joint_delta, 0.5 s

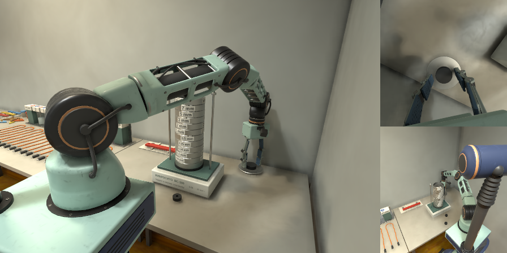R joints 38 72 31 50 -33 65 -51, 635 -286 37, 0 1 -100, -62 78 1, 65. Torso joints 345. Base. Camera -240 -299 465, 90 31 -31, 33 -94 2

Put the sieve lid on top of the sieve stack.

R496504496498497498503470
